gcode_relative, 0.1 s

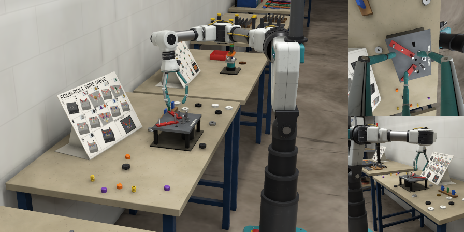R 485 -224 162, -10 10 -99, -59 80 14, 72, tips 0 -40 200, 37 21 199, -38 22 200. Base. Camera 264 1995 927, 9 -93 -35, -100 -10 -1

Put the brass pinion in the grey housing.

G91 G1 X-2.6 Y-22.1 Z-4.2 A-0.6 B-0.2 C0.8 S50.2
M100 (thumb) 0.0 4.1 0.0
M100 (index) -3.3 -1.9 0.0
M100 (middle) 4.3 -1.9 0.0
